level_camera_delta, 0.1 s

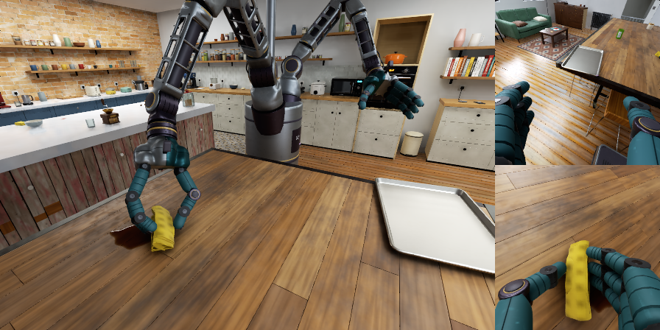R -232 385 489, 9 77 -63, -90 -21 -39, 45, tips 0 -39 230, 37 31 234, 0 34 234, -37 41 235. L 649 207 1074, -10 49 -86, -99 -8 7, 202, tips 0 120 232, 37 -117 234, 0 -117 234, -37 -117 234. Camera 1507, -1 42 91, 100 2 0

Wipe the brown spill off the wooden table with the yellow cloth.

R493507488500500500485t500513497i500496499m500491498r500484496 L500500500500500500500
